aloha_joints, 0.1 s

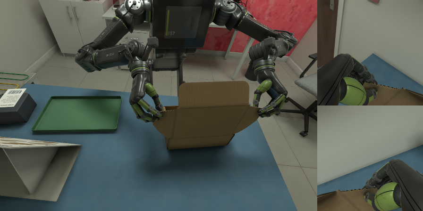R joints 50 45 -44 118 24 -71 115, 577 -155 999, 53 62 -58, 76 -65 0, 0, tips 14 41 123, 21 51 125, 5 57 125, -12 64 121, -27 51 109. L joints 64 54 -63 117 29 -63 125, 583 169 1000, 52 -63 -58, -77 -64 0, 3, tips 15 -38 123, 21 -52 125, 4 -59 125, -13 -65 121, -28 -53 109. Torso joints 367. Base. Camera 883 -204 1367, -68 10 -73, 10 99 4
[1.124, 0.939, -1.100, 2.037, 0.500, -1.098, 2.189, 0.03, 0.015, -0.038, 0.123, 0.021, -0.052, 0.125, 0.004, -0.059, 0.125, -0.013, -0.065, 0.121, -0.028, -0.053, 0.109, 0.866, 0.785, -0.774, 2.065, 0.426, -1.244, 2.009, 0.00, 0.014, 0.041, 0.123, 0.021, 0.051, 0.125, 0.005, 0.057, 0.125, -0.012, 0.064, 0.121, -0.027, 0.051, 0.109, 0.367, 0.000, 0.000, 0.000]

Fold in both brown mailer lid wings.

[1.113, 0.855, -1.108, 2.111, 0.364, -1.365, 2.347, 0.00, 0.020, -0.073, 0.103, 0.019, -0.033, 0.115, 0.005, -0.047, 0.120, -0.012, -0.059, 0.119, -0.028, -0.053, 0.109, 0.883, 0.702, -0.825, 2.131, 0.267, -1.490, 2.159, 0.00, 0.022, 0.077, 0.102, 0.019, 0.028, 0.113, 0.005, 0.044, 0.119, -0.012, 0.058, 0.119, -0.027, 0.051, 0.109, 0.367, 0.000, 0.000, 0.000]
